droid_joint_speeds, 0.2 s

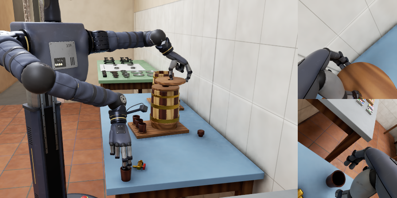R joints 79 9 -112 92 47 -90 130, 516 -24 77, 0 0 -100, 81 -59 0, 56, tips 15 11 124, 24 82 125, 6 82 125, -10 40 66, -21 39 60. L joints 100 85 -94 129 57 -93 87, 438 416 307, 1 0 -100, -71 -71 -1, 54, tips 15 -12 124, 24 -81 126, 7 -81 125, -10 -42 56, -22 -42 51. Torso joints 730. Base. Camera 1146 -629 559, -63 73 -27, 76 66 2

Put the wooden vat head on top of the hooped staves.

[0.00, 0.00, 0.00, 0.00, 0.00, 0.00, 0.00, 0.42, 0.000, 0.000, 0.000, 0.000, 0.000, 0.000, 0.000, 0.000, 0.000, 0.000, 0.000, 0.000, 0.000, 0.000, 0.000, 0.18, 0.81, 0.33, 0.07, 0.28, 0.01, -0.79, 0.59, 0.000, 0.000, 0.000, 0.000, 0.000, 0.000, 0.000, 0.000, 0.000, 0.000, 0.000, 0.000, 0.000, 0.000, 0.000, 0.000, 0.000, 0.000, 0.00]
